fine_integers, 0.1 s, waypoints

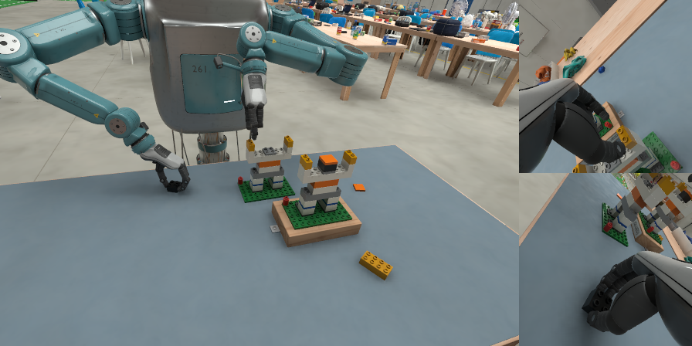R 358 -159 19, 0 0 -100, 42 91 0, 28, tips 15 24 124, 24 67 125, 6 67 125. L 416 57 210, 1 0 -100, -100 2 -1, 25, tips 15 -19 124, 15 -75 125, 6 -43 72. Base. Camera 1036 -114 524, -78 25 -57, 27 96 6
35805,-15935,1853,6732,30665,34,2778,1517,2417,12422,2390,6692,12504,623,6697,12510,41647,5748,21012,-22004,22385,-95,2476,1512,-1907,12419,1462,-7487,12549,608,-4278,7211,0,0,0

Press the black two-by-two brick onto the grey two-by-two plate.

35791,-15925,1823,6772,30656,31,1088,1831,5444,11390,2163,5297,12103,543,5289,11984,41648,5752,21678,-22126,22245,-10,2544,1531,-1826,12420,1462,-7485,12546,579,-4393,7355,11,12,1
